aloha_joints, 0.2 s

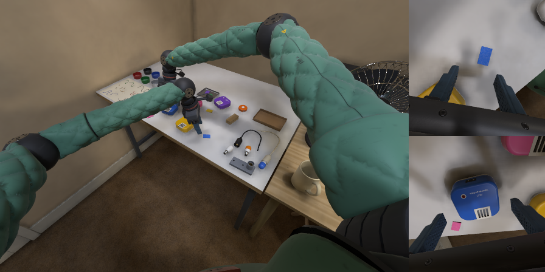R joints 97 22 -121 65 -55 69 79, 946 -115 816, -18 19 -96, -73 -69 0, 105. L joints 70 13 -81 92 78 -81 -33, 712 -209 805, -8 -25 -96, -94 35 -1, 58. Torso joints 616. Camera 142 -30 1375, 65 -23 -73, -33 -94 0
[1.220, 0.219, -1.420, 1.610, 1.359, -1.417, -0.580, 0.53, 1.692, 0.380, -2.111, 1.142, -0.967, 1.205, 1.377, 0.95, 0.616]

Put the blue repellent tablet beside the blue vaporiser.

[1.219, 0.204, -1.431, 1.624, 1.353, -1.424, -0.575, 0.53, 1.692, 0.379, -2.112, 1.142, -0.967, 1.204, 1.378, 0.95, 0.616]
